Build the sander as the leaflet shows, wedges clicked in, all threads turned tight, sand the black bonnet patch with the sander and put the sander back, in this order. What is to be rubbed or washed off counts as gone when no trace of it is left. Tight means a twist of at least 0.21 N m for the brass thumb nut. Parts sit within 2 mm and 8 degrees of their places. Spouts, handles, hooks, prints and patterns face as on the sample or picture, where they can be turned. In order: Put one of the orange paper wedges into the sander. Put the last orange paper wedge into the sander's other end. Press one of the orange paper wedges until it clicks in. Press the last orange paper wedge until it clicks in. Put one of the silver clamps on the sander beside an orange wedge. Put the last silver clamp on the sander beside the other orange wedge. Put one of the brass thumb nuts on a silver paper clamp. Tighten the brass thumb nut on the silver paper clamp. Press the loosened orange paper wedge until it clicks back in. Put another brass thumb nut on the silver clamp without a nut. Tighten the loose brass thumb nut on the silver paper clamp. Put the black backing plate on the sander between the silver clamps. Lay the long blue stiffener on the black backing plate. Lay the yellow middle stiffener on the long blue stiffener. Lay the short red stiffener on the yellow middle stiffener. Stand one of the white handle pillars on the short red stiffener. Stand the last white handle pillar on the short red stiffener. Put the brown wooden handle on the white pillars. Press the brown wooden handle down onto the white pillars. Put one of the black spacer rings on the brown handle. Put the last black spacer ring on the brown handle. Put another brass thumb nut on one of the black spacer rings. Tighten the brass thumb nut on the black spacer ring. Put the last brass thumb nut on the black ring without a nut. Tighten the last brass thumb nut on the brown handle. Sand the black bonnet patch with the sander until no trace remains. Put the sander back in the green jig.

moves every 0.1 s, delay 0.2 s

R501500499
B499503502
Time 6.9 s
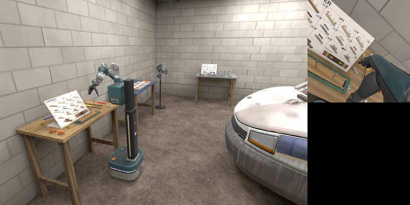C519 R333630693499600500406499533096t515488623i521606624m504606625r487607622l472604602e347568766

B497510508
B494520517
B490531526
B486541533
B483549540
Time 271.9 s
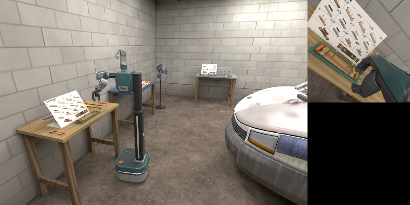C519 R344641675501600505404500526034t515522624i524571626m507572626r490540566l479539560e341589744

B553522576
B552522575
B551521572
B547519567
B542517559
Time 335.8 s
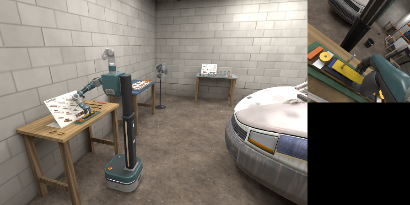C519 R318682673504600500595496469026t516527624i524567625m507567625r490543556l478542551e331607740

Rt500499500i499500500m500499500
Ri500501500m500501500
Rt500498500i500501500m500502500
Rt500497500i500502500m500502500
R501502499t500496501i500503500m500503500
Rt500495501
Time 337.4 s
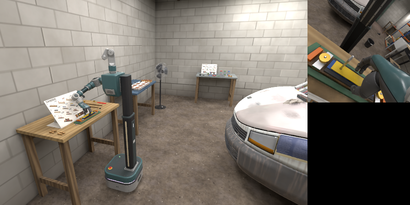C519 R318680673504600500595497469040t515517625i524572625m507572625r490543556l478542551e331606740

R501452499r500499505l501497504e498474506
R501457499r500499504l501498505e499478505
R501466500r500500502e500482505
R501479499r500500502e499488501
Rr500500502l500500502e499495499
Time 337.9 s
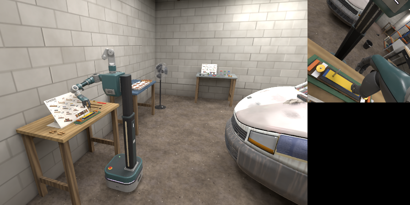C519 R318659673504600500595497469038t515520625i524573625m507573625r490540563l479539557e331595744

Rr500500502
R500500499
hold
hold
hold
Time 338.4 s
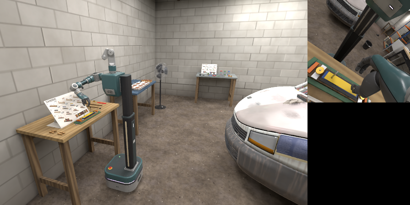C519 R318655673504600500595496469038t515520625i524573625m507573625r490540566l478539560e331592745

Rt499499500i499502501
Rt500492501i498510502m499492497
Rt500481501i496519501m498475477
Rt500475500i493526499m499474462
Rt500477497m502483459
Rt500486497i495512497m501494477
Rm500499489
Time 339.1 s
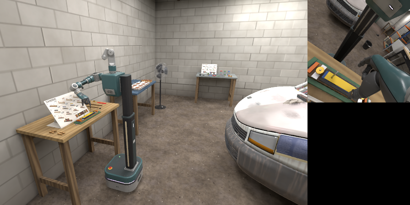C519 R318655673504600500595496469059t515498626i518598626m506546593r490540566l478539560e331592745

Ri499503499m500500495
hold
hold
R502500510501504500500t500510501i500488502
R502500522501509500500t500515501i500483500
R502500538501514500500t500514498i500485496
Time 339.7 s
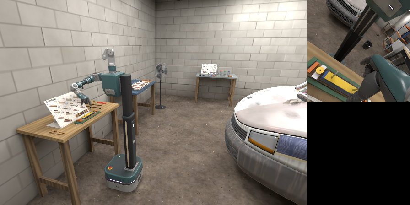C519 R318655673504600500595496469071t515488623i515606624m506543575r490540566l478539560e331592745

R502499547500517500500t500511492i500488488e528496547
R503499552501519500500t501512484i501488484e533496548
R503499553501520500500t501510485i501490488e537496546
R503500553501520500500t500505491i501497494e539496543
R502501553501520500500t500504497i500498499e542496540
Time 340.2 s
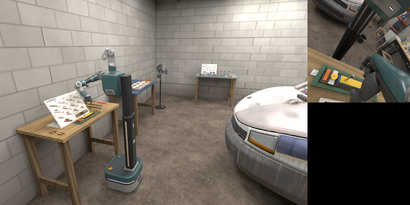C519 R318655692504600500585497448036t516510616i515580613m506543575r490540566l478539560e342590763

R502500553501520501500t499500501i500498500e542496535
R502498552501519501500t500503500i501495499m500500498r500500499l501500499
R503501552501519501500t500502499i500499500m501500500r500501500l501500500
R502499553501520501500t500503499i500499500m500500499r500500499l500500499
R502501553501520501500t500501499i499502500m500500501r500500501l500500501e541497520
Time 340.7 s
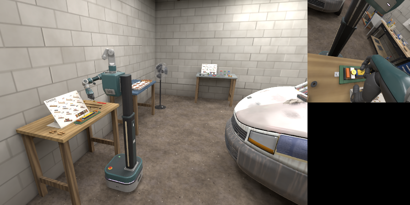C519 R319655719503600500562498422027t516517608i517573607m506543574r490540566l479539560e363588782

R502504553501520501500
R502507552501520501500
R502511552501520501500i500501500
R502515551501520501500l500500499
R502519549501519501500e521505505
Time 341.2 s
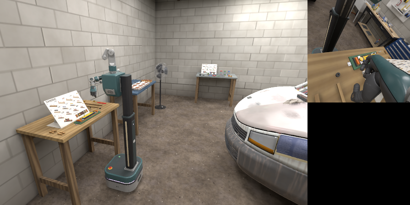C519 R320656746501600500532499405025t516519606i516574607m506543574r490540566l479539560e383588792

R502522547501519501500e519503504
R502524547500520500500
R502526547500520500500
R502526545501520500500
R502530540501519500500
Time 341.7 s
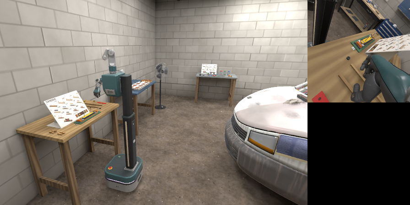C519 R321666772500600500498500400025t516519606i516575607m506543574r490540566l479539559e394591795

R502532532501518500500
R501529519501513501500
R500523508501507501500e496507497
R500513501
R501505499500501500500
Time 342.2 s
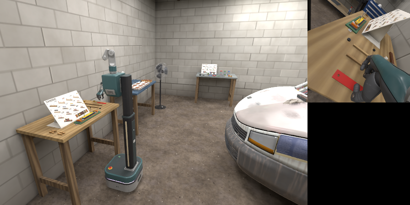C519 R322681791501600500468500405025t516519606i516575607m506543574r490540566l479539559e396597794

R501500498
hold
hold
hold
hold
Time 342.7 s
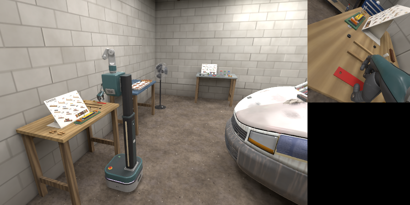C519 R322685791500600500465500406025t516519606i516575607m506543574r490540566l479539559e395598794

R501498498
hold
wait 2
R501506500
R502512502
R502515501
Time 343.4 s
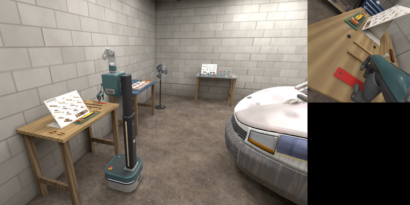C519 R322684791500600500465500406025t516519606i516575607m506543574r490540566l479539559e395598794

R501512500
R501511499
R501510499
R501510499
R500508498
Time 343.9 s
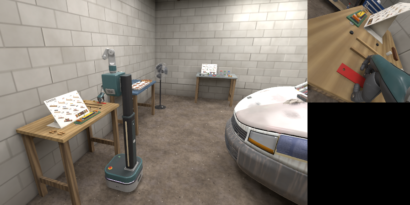C519 R322691792500600500465500406025t516519606i516575607m506543574r490540566l479539559e393601793

R500505498
hold
Ri500500501
R501501499
hold
Rt501504501i500496501
Rt501504500
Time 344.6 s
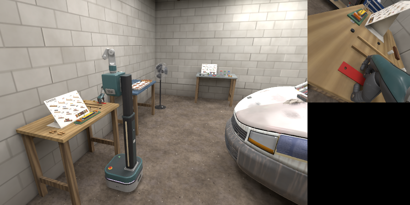C519 R322694792500600500465500406025t516519606i517575607m506543574r490540566l479539559e392603792

Ri501495500
Ri500495500
Ri500495500
Rt500503501i500496501
Rt500504501i500496501
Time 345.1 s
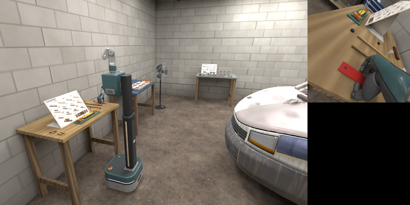C519 R322694792500600500465500406018t517523606i517568607m506543574r490540566l479539559e392603792

Rt500504500i500496500
Rt500500499i500499500
Rt500502499i500498499m500500499r500500499
R502502499t501503499i501496499m500500497r500500497l500501498
Rl501500497
Rt501504499i501495499m500500497r500500497l501500497
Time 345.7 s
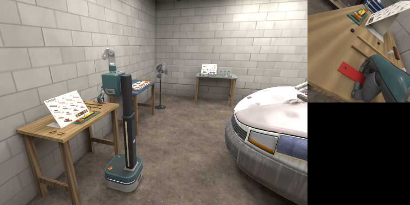C519 R322694792500600500465500406015t517525606i517566607m506543574r490540566l479539559e392603792

Rt500504499i501494498m500500497r500500497l501500498
Rm500500497r500500497l500500498
Rt500505498i501493497m500500497r500500497l500500498
hold
R502500498500500500500m500500497r500501497l500501498
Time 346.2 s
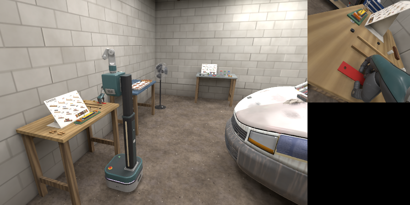C519 R322694792500600500465500406014t517526607i518566608m506544569r490540561l479539555e392603792

R502489498500502500500
R502476497500505500500m500500497l500501498e513484505
R501459491500510500500m500501498r499501498
R500451480500515500500
R499453466500518500500
R498460455500519500500m500501499r500502499l500501499
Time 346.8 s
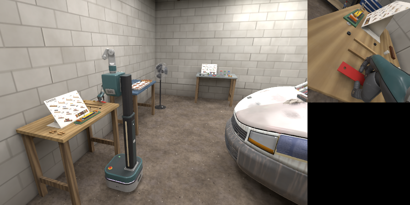C519 R322686791500600500459500409014t517526607i518566608m506544564r490541557l479541552e397597794

R497466449500519500500
R497468447500520500500
R498471445499520499500
R498473444499520499500
R497478443499519499500e495492501
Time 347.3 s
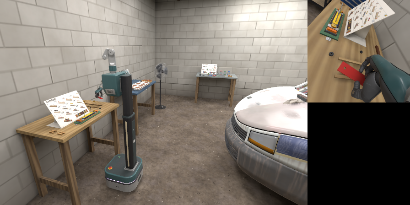C519 R321666770499600501432500426015t517526607i518566608m506545563r490543556l478542551e411589796

R497483443500519500500e487493501
R497489442500519500500e477497500
R498493442500519500500
R497496441500519499500
R496498440500520500500
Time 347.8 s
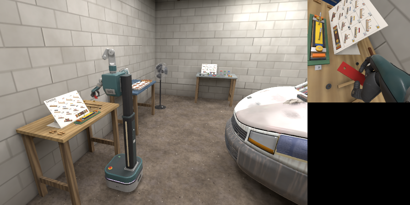C519 R319656743500600500412500452015t517526607i518566608m506545563r490543556l478542551e407586796

R495499439500520500500
R496499438500520501500
R496499438500520500500
R497500438500520500500
R497500439500520500500
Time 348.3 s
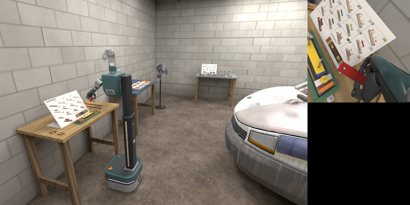C519 R317655713500600500402500483015t517526607i518566608m506545563r490543556l478542551e378591790

R497500439500520500500
R497502441500519500500
R497505445501518500500e455521431
R499512460501514500500e472517448
R500517478501509500500
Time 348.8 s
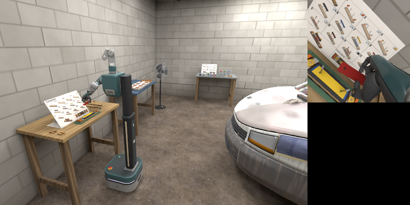C519 R314655683500600499401500517015t517526607i518566608m506545563r490543556l478542551e343603762

R501516494
R501507499
R500501500
hold
hold
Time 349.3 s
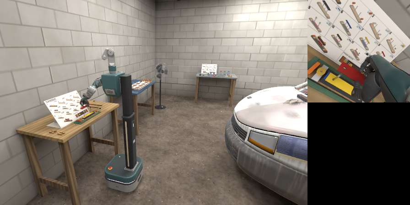C519 R314661672500600500405500530015t517526607i518566608m506545563r490543556l478542551e335609747

hold
hold
R501500499
hold
R501501499
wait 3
R505503498497501501500
R510506498495501502500
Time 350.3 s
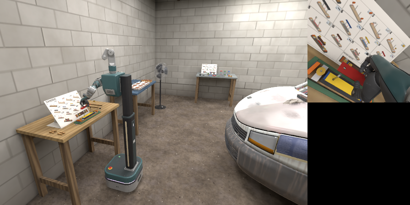C519 R314661672500600500405500530015t517526607i518566608m506545563r490543556l478542551e335609747

R511508498495500502500
R508507498496499501500
R504506498
R502507499499500500500
R501507499
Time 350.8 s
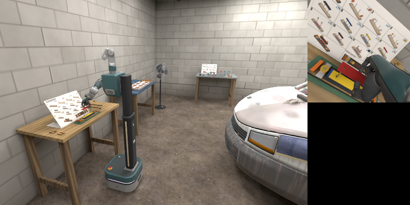C519 R317664672498600493405500530015t517526607i518566608m506545563r490543556l478542551e338612750

R501506499
R501503499
hold
hold
R501509498
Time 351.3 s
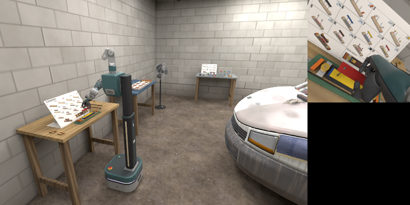C519 R317667672498600493405500530015t517526607i518566608m506545563r490543556l478542551e339614750

R501518498e502506499
R501526498e503509498
R500528499e505511499
R500529499e506513499
R501526498e505511498
R501518498
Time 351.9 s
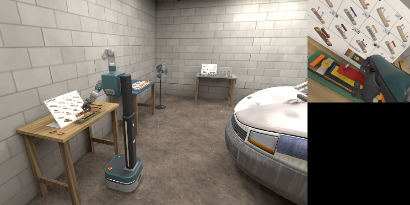C519 R317676672498600493405500530015t517526607i518566608m506545563r490543556l478542551e340618750

R501511498
R500505499
hold
hold
R501500499
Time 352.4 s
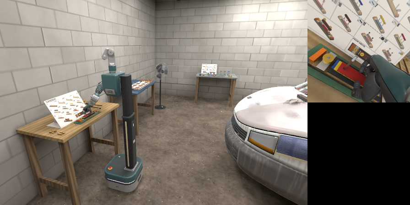C519 R317684672498600493405500530015t517526607i518566608m506545563r490543556l478542551e342622749

hold
Rt500503498i501497499
Rt499500500i500499500
Rt500499500i500501500
Rt500498500i500502500
Rt500497500i500503500
Rt499495500i499506500m500499504r500498504l500499503
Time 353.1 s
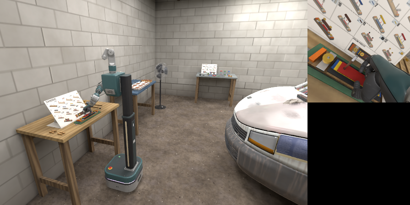C519 R317684672498600493405500530016t517525607i518567608m506545563r490543556l478542551e342622749

Rm500498507r500499503
Rm500498508r500498507l501498506
Rm500500506r500500504
Rm500500504r500500504l500500503
Rr500500502l500500502
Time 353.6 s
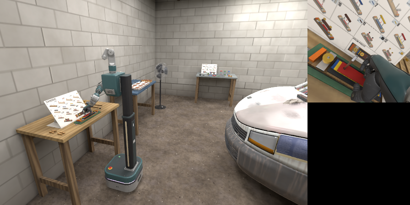C519 R317684672498600493405500530023t516520607i517573608m506543571r490541562l478540556e342622749

Rr500500502
R500494499m500500501
R501483499r500499501l501500501
R501469499r500499501
R500457499r500499501e491479501
R500451499e490475502
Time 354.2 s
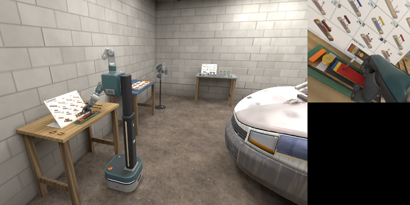C519 R317682672498600493405500530023t516520607i517573608m506543574r490541565l479539559e341621749

R500450499e491476501
R501457499e493480500
R501467499e495485500
R501480498e496489499
R501491499
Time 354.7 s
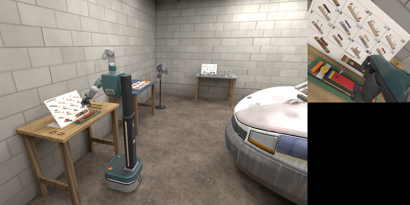C519 R317659672498600493405500531023t516520607i517573608m506543574r490540566l479539559e337610750

hold
hold
hold
B500500499
B504498491
B512494475
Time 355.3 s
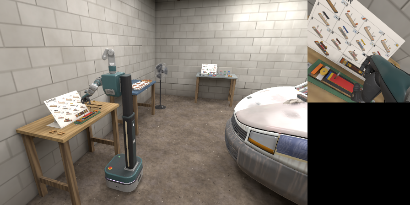C519 R317654672498600493405500530023t516520607i517573608m506543574r490540566l479539559e336607750

B521490456
B527486441
B531483432
B533482428
B532483431
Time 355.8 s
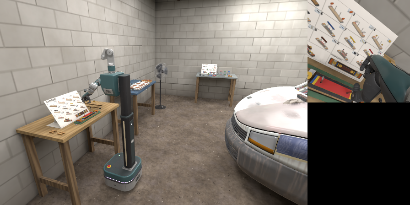C519 R313654686497600493408500540023t516520607i517573608m506543574r490540566l479539559e340607763

B527486439
B521489453
B513493470
hold
R500500497
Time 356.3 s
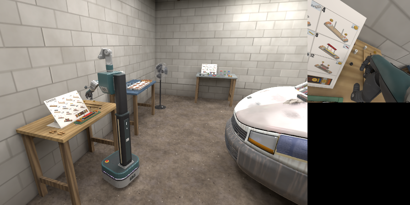C519 R309654721496600494420500560023t516520607i517573608m506543574r490540566l479539559e352607788

hold
hold
hold
hold
hold
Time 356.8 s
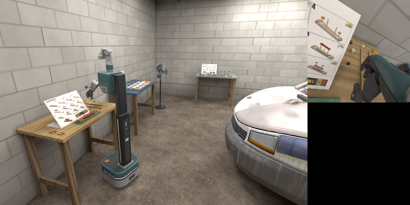C519 R309654722496600494421500561023t516520607i517573608m506543574r490540566l479539559e353608790

hold
hold
Ri500501501
Rt501498505i499505507m500500506
Rt501489514i501516516m499507526
R500500499t500477516i504525515m499532545
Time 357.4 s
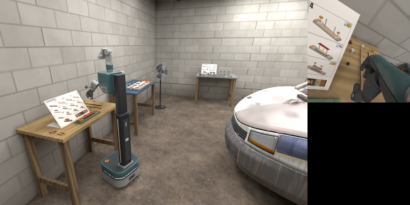C519 R309654723496600494421500561023t516520607i517573608m506543574r490540566l479539559e353607790

Rt499473510i506521508m501556541
Rt500481503i505513501m501549522
Rt499492499i503505499m500532504
Rt499497499m500513499
hold
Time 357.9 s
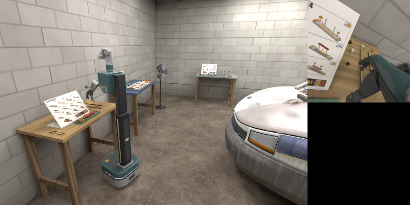C519 R309654723496600494421500561092t516491624i522603625m506593626r490540566l479539559e353607791

Rm500502500
R497501501500499500500t499508501i501495501m500495500
R489502507500496500500t499514501i500490500m500489500
R479505516500492501500t500515501i500490500m500488500
R469507524501488501500t500512500i500493499m500488500
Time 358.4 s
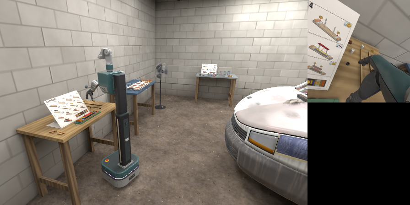C519 R309654723496600494421500561096t515490624i523603625m506604625r490540566l479539559e354607791

R462509529501486501500t500512500i500492499m500488500e520487519
R457509532501484501500t500514500i500489500m500488500e517487515
R455510532501483501500t500512500i500488500m500488500e514489512
R455510533502483500500t500510500i500488500m500488500e508492507
R456510533503484500500t500508500i500488500m500488500e502492503
